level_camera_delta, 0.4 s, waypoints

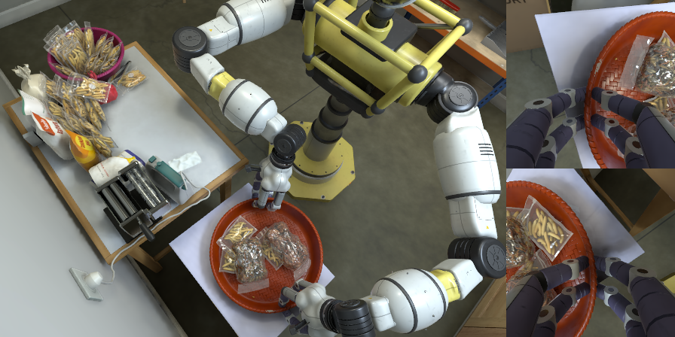R 132 1165 426, -17 94 -29, -5 29 96, 0, tips 29 -13 233, 29 11 234, -29 10 233, -29 -13 234. L 228 1167 51, -29 94 16, -41 -28 87, 0, tips 30 12 234, 29 -12 234, -29 -11 233, -29 12 234. Camera 1210, 7 90 44, 100 -8 0

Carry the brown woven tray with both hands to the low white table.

R499502502501501501500t500514494i500478489m500479489r500523489 L500500500499499500500t500485494i499522489m499523489r499476488
